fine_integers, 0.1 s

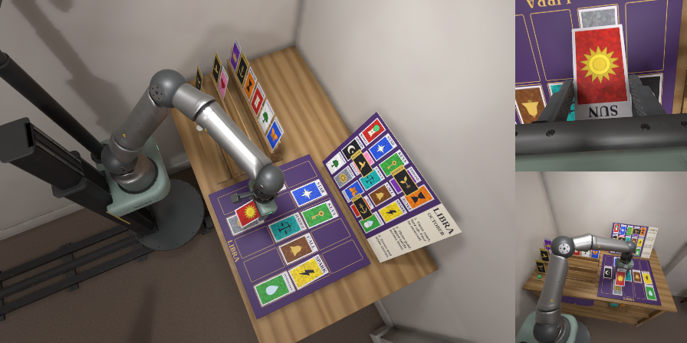R 404 -358 930, -16 1 -99, 2 100 0, 67. Camera 301 -595 1860, 16 35 -92, 91 -41 0
40446,-35773,93015,-260,-29782,-93,6662

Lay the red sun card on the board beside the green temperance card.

39519,-40993,91594,-135,-28911,-18,6485
